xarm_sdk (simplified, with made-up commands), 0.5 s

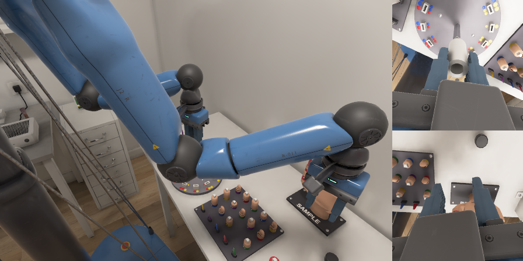R 362 -554 188, 0 0 -100, 0 -100 0, 40. L 362 -143 164, 0 0 -100, 9 -100 0, 27. Base. Camera -40 -596 634, 55 60 -58, 71 -70 -5
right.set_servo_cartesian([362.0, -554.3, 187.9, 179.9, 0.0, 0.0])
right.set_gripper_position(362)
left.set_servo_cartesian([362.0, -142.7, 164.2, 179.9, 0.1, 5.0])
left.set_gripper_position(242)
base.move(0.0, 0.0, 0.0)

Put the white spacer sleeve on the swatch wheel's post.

right.set_servo_cartesian([362.0, -554.3, 188.0, 180.0, 0.0, 0.0])
left.set_servo_cartesian([362.6, -141.7, 150.6, 179.9, 0.0, 5.0])
left.set_gripper_position(1)
base.move(-0.1, 0.0, 0.0)
